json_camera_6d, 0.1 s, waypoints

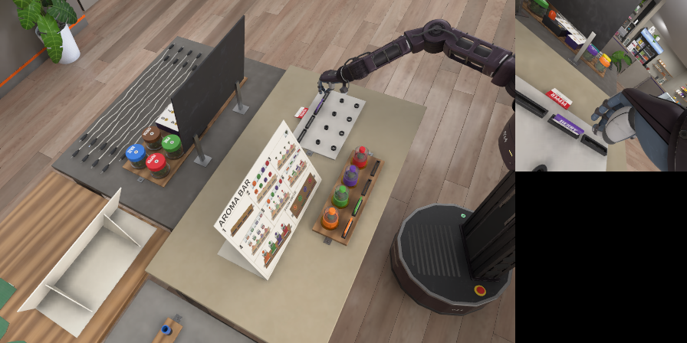R 267 -321 1517, -3 47 88, -82 -51 25, 1, tips 12 34 103, 22 49 106, 5 46 105, -8 34 52, -18 33 46. Base. Camera 1201, -8 -54 -83
{"arm": {"position": [0.267, -0.321, 1.517], "rotation": [-0.571, 0.715, -0.403, -0.820, -0.515, 0.250], "gripper": 0.001, "thumb": [0.012, 0.034, 0.103], "index": [0.022, 0.049, 0.106], "middle": [0.005, 0.046, 0.105], "ring": [-0.008, 0.034, 0.052], "little": [-0.018, 0.033, 0.046]}, "base": [0.000, 0.000, 0.000]}

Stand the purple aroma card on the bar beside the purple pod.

{"arm": {"position": [0.260, -0.311, 1.525], "rotation": [-0.517, 0.742, -0.427, -0.855, -0.468, 0.222], "gripper": 0.021, "thumb": [0.011, 0.022, 0.103], "index": [0.023, 0.058, 0.107], "middle": [0.004, 0.056, 0.106], "ring": [-0.008, 0.034, 0.053], "little": [-0.017, 0.032, 0.048]}, "base": [0.000, 0.000, 0.000]}
